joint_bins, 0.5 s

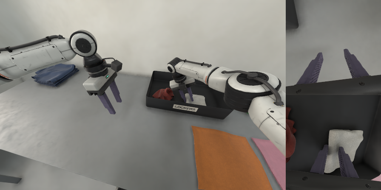R joints 90 3 -114 34 85 -96 38, 610 -243 33, -6 -52 -85, -11 -85 52, 29. L joints 94 47 -81 109 101 -93 -33, 424 160 143, -2 -15 -99, -99 12 0, 60. Torso joints 300. Base. Head 6 43. Camera 153 8 474, 73 7 -68, 10 -100 0

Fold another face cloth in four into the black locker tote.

130 126 129 126 128 125 127 76 128 128 128 128 128 128 128 119 128 128 128 128 128 128
